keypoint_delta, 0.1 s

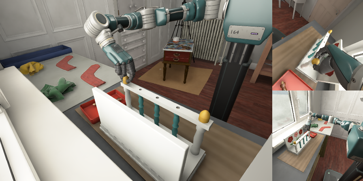R -58 274 518, 0 100 -1, 79 -1 -62, 22, tips 15 30 124, 24 67 126, 6 66 125, -10 40 66, -21 39 60. Base. Camera 484, -3 55 84, 100 5 0

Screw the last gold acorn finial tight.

R501501499515500495482500510t502519493i499489497m499489496r500500497l501500498
